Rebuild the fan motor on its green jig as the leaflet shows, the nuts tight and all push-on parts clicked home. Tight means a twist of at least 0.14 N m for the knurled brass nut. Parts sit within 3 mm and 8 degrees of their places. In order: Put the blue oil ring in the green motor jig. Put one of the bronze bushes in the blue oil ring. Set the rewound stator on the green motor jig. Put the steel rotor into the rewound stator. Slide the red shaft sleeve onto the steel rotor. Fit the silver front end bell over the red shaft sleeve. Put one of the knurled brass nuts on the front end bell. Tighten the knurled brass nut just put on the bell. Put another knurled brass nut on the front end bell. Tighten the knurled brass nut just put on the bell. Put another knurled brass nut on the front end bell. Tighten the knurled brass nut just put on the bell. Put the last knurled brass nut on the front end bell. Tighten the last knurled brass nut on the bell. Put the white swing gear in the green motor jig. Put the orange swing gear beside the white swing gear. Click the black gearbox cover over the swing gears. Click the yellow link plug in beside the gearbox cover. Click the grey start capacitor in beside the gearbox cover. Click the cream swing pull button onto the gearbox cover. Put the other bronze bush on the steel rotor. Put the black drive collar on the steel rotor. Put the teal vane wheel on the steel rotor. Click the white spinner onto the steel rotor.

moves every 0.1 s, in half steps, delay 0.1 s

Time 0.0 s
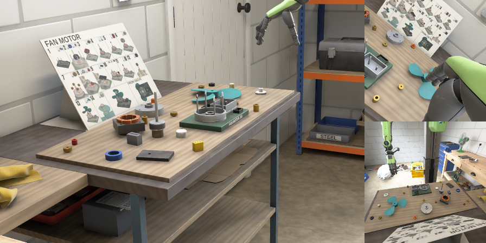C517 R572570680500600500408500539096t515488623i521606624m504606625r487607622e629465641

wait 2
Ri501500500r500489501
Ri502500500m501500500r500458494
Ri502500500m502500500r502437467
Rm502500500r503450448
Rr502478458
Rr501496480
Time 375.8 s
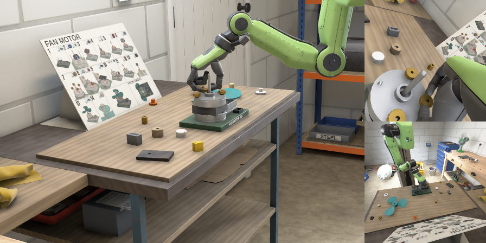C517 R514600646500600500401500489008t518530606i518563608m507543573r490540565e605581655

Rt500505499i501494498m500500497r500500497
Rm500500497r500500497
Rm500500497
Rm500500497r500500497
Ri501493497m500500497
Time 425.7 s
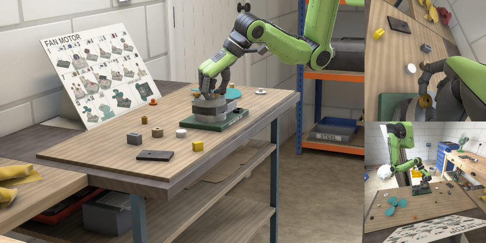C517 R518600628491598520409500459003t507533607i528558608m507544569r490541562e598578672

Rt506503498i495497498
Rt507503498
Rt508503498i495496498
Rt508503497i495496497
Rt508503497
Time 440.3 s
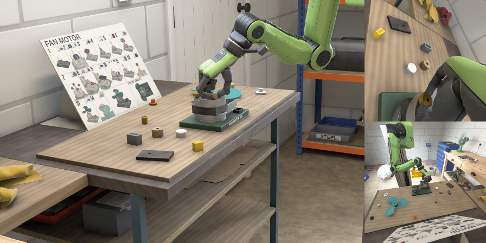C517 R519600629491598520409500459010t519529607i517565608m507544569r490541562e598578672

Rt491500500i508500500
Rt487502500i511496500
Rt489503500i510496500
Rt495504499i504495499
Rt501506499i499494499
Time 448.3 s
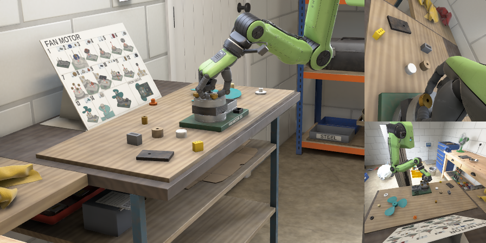C517 R518600628491598520409500459012t514528607i523566609m507544569r490541562e598578672

Rt491504500i507495500
Rt498505499i502494499
Rt503506499i497493498
Rt505507499i496493498
Rt505505499
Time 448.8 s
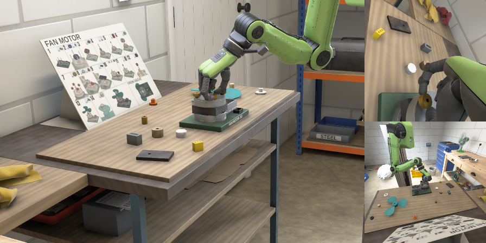C517 R518600629491598520409500459003t507534607i528559608m507544569r490541562e598578672

Ri497496498
Rt506503498i496496498
Rt507503498i495497498
Rt507503498i494497498
Rt508503497i494496497
Rt508503497i495495497
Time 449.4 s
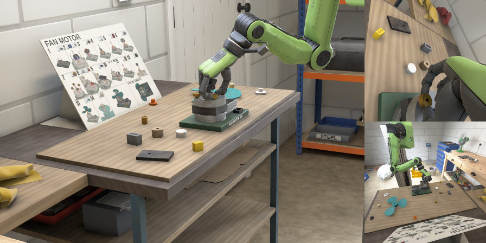C517 R519600629491598520409500459005t511533608i523562609m507544569r490541562e598578672

Rt507504497
Rt506504498i499494498
Rt503498500i499500500
Rt503497500i500503499
Rt502497500i500503499
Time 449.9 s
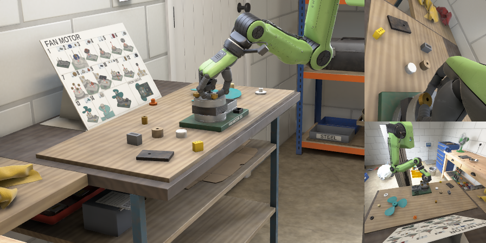C517 R519600629491598520409500459008t518531607i517563610m507544569r490541562e598578672

Rt497498500i503502499
Rt491500500i508500500
Rt487502500i511497500
Rt489503500i510496500
Rt495504499i504495499
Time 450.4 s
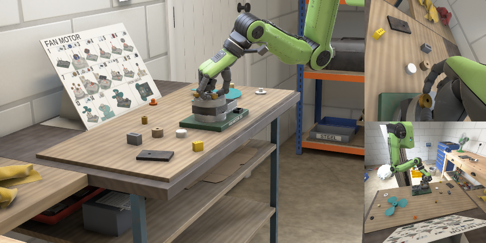C517 R518600629491598520409500459011t510529607i525565609m507544569r490541562e598578672

Rt501506499i499493499
Rt505508499i496492498
Rt505505499i496494498
Rt505504499
Ri496497498
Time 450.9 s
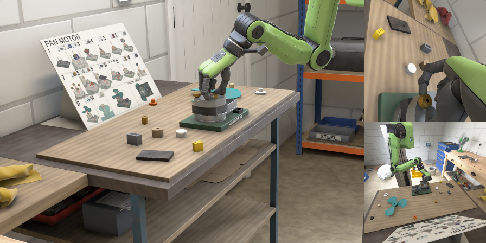C517 R518600629491598520409500459002t507534607i528558608m507544569r490541562e598578672

Rt506503498i495497498
Rt507503498i494497498
Rt508503498i495497498
Rt508503498i495495498
Rt507503497
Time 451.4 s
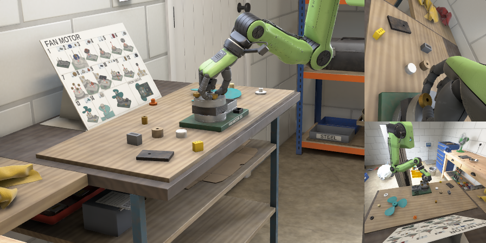C517 R519600629491598520409500459006t513533607i522562609m507544569r490541562e598578672

Rt507504497i498494497
Rt504498500i499499499
Rt503497500i499502499
Rt501497500i499504499
Rt499498499i501503499
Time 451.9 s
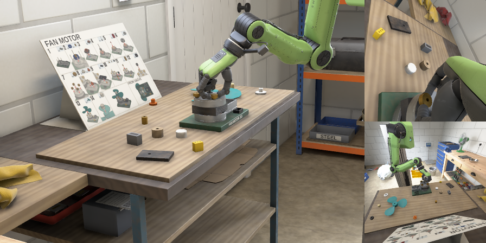C517 R519600629491598520409500459010t519529607i518564609m507544569r490541562e598578672

Rt493499500i506501500
Rt488501500i510498500
Rt487503500i511495500
Rt492504500i506495500
Rt499506499i501494499
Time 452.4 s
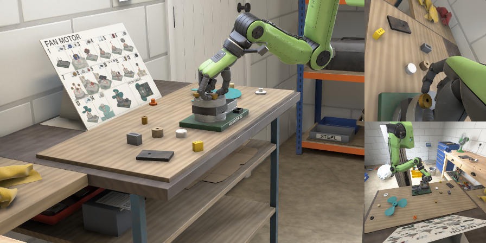C517 R518600629491598520409500459009t506530607i529563609m507544569r490541562e598578672

Rt504507499i497493498
Rt505507499i496493498
Rt505504499
Ri496496498
Rt506503498i495496498
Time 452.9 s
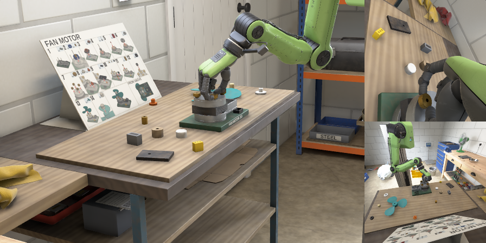C517 R518600629491598520409500459003t507534607i528559609m507544569r490541562e598578672

Rt507503498i495497498
Rt508503498i494497498
Rt509503497i495496497
Rt508503497i495495497
Rt507503497
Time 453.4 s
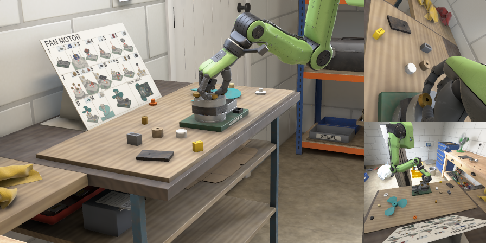C517 R519600629491598520409500459006t513533607i521562609m507544569r490541562e598578672

Rt506504498
Rt503498500i499500499
R498500498t503496500i500503499
R498500498t501497500i500503499
Rt496498500i504502500
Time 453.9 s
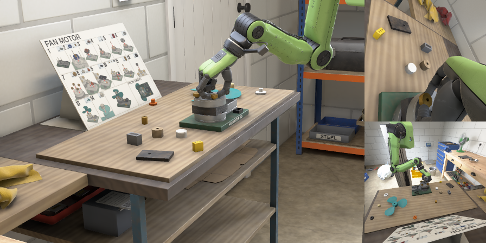C517 R519600629491598520409500459009t519530607i517564609m507544569r490541562e598578672

Rt490501500i509499500
Rt487502500i512496500
Rt490504500i508495500
Rt496505499i503495499
Rt502506499i498494498
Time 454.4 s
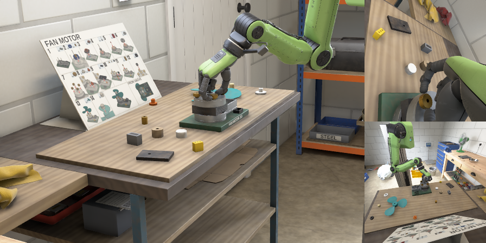C517 R518600628491598520409500459008t506530607i529563609m507544569r490541562e598578672

Rt505507499i496493498
Ri496495499
R500500500t505504499
Rt505503498i496496498
Rt506503498i495497498
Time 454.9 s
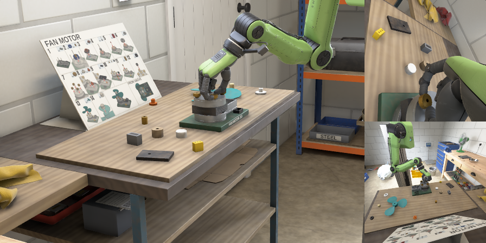C517 R518600628491598520409500459003t507534607i527559608m507544569r490541562e598578672

Rt507503498i495497498
Rt508503498i495496498
Rt508503497i495495497
Rt507503497
Rt506504497i498494497
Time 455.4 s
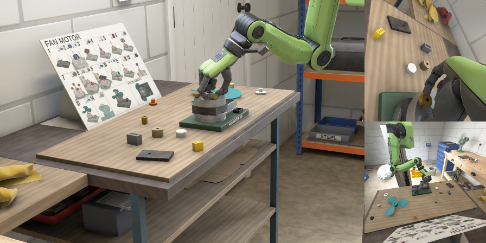C517 R519600629491598520409500459006t515532607i519563609m507544569r490541562e598578672

Rt503503498i500495497
Rt502500499i500499498
Rt502497500i500503499
Rt502497500i500504500
hold
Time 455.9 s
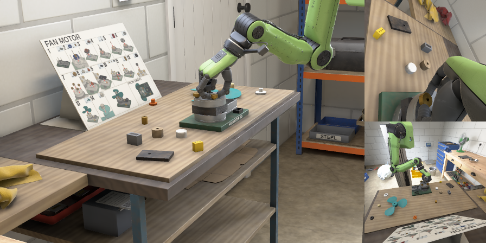C517 R519600629491598520409500459010t519529606i518565608m507544569r490541562e598578672

Rt500499500i500501500
Rt499499500
hold
Rm500500501
Rt499499500i500501499m500500504r500499503
Rt499499500m500500505r500499504
Rt499501500i500499500r500499503
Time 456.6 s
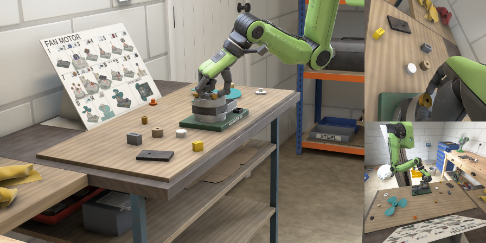C517 R518600629491598520409500459014t518527606i518567608m507544572r490541564e598578672

R502500498i500499500
R502498498500498500500
R502498498
R502500498
hold
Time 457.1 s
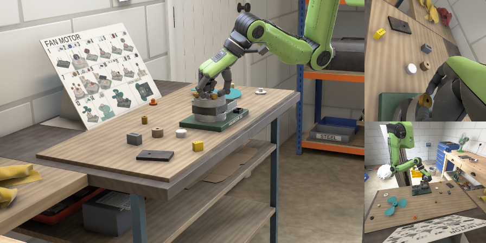C517 R519600628491597520409500458012t517528606i518566608m507544575r490540566e598578672

hold
Rt500503500i500496500
Rt500504500i500495500
hold
Rt500499499i500499499
Rt500501498i500497498m500500498r500500499
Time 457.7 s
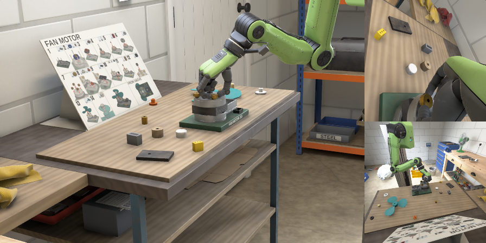C517 R519600628491598520409500458009t517530606i518563607m507544573r490540566e599578672

Rt501504497i501495497m500500497r500500497
Rt501505498i501495498m500500497
Ri501495498m500500497r500500497
Rm500500497r500500497
Rm500500497
Rt500504499m500500497r500500497
hold
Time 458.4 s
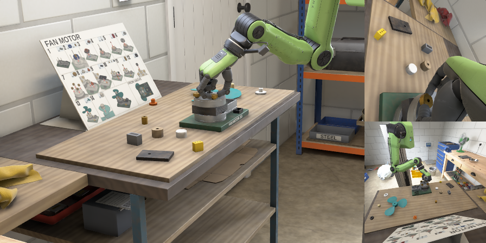C517 R519600628491598520409500458008t518531606i518563607m507544569r490540561e599578672

Ri501494498m500500497r500501497
hold
Rm500500497r500501498
hold
hold
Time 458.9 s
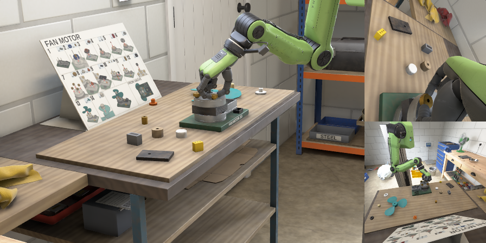C517 R519600628491598520409500458008t518531606i518563608m507544564r490541557e599578672

Rt500503499i500498499m500500502r500500502
Rt500498500i500504500m500500503r500499503
Rt499497500i501505500m500500504r500499503
Rt495498500i505503500m500500503r500499502
Rt490501500i509499500m500500503r500500502
Rt488503500i511496500
